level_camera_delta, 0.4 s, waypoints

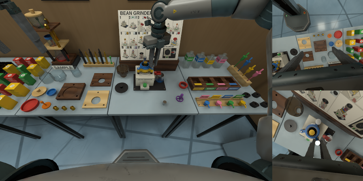R 102 374 495, 0 100 0, 91 0 40, 21. L -412 193 343, 0 100 0, -100 0 -1, 128. Base. Camera 544, 0 79 61, 100 0 0

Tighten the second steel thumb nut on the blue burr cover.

R500500500500630500493 L500500500 B500500500
